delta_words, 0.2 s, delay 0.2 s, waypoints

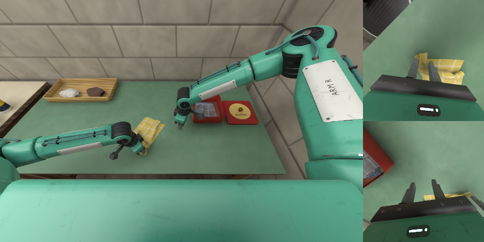R 2 567 382, -7 100 3, -34 0 -94, 44. L -221 628 258, 8 99 7, -71 0 70, 27. Base. Head 0 54. Camera 666, 0 81 58, 100 0 0

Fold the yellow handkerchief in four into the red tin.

R left 2 away 2 L left 2 near 2 tipaway 0 open 9 B500501500
